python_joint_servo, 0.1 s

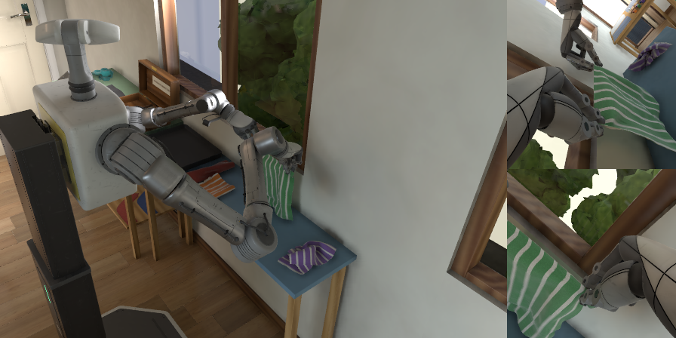R joints 33 36 -36 116 19 -79 44, 668 -173 229, 17 2 -99, 97 18 17, 0, tips 17 43 136, 27 54 136, 7 56 137, -11 47 60. L joints 37 31 -34 107 64 -55 -37, 668 31 228, 39 -28 -88, -8 94 -34, 0, tips 17 -43 135, 26 -52 135, 7 -55 137, -11 -46 60. Torso joints 812. Base. Camera -283 -1148 1137, 52 65 -56, 79 -61 3
right.servo_j([0.575, 0.628, -0.628, 2.020, 0.337, -1.385, 0.774])
right.gripper.move(0.000)
right.move_thumb(0.017, 0.043, 0.136)
right.move_index(0.027, 0.054, 0.136)
right.move_middle(0.007, 0.056, 0.137)
right.move_ring(-0.011, 0.047, 0.060)
left.servo_j([0.649, 0.549, -0.586, 1.869, 1.114, -0.952, -0.639])
left.gripper.move(0.000)
left.move_thumb(0.017, -0.043, 0.135)
left.move_index(0.026, -0.052, 0.135)
left.move_middle(0.007, -0.055, 0.137)
left.move_ring(-0.011, -0.046, 0.060)
torso.move(0.812)
base.move(0.000, 0.000, 0.000)

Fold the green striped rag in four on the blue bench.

right.servo_j([0.525, 0.629, -0.637, 2.055, 0.301, -1.374, 0.784])
right.move_thumb(0.019, 0.060, 0.131)
right.move_index(0.024, 0.046, 0.133)
right.move_middle(0.006, 0.047, 0.132)
right.move_ring(-0.011, 0.046, 0.060)
left.servo_j([0.591, 0.551, -0.596, 1.919, 1.053, -0.930, -0.630])
left.move_thumb(0.019, -0.058, 0.130)
left.move_index(0.024, -0.047, 0.133)
left.move_middle(0.006, -0.046, 0.132)
